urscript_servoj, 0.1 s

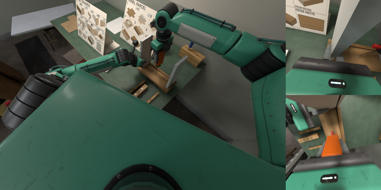R joints 88 -3 -87 81 87 -93 15, 537 154 201, 0 -1 -100, 93 -38 1, 42. L joints 16 55 -32 125 29 -56 37, 568 268 99, 73 -24 -64, -30 -96 2, 15. Torso joints 630. Base. Head 28 65. Camera 110 32 618, 37 20 -91, 48 -88 0
servoj([1.5337, -0.0460, -1.5212, 1.4104, 1.5187, -1.6208, 0.2678]) # right
rq_move(158) # right
servoj([0.2750, 0.9679, -0.5623, 2.1889, 0.5047, -0.9768, 0.6409]) # left
rq_move(220) # left
set_torso([0.630])
set_base([0.000, 0.000, 0.0000])
set_head([0.4953, 1.1299])

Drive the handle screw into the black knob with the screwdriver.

servoj([1.5347, -0.0456, -1.5208, 1.4119, 1.5189, -1.6216, 0.2690]) # right
rq_move(180) # right
servoj([0.2678, 0.9739, -0.5528, 2.1894, 0.5238, -0.9572, 0.6489]) # left
rq_move(254) # left
set_base([0.000, 0.000, -0.0004])
set_head([0.4979, 1.1282])
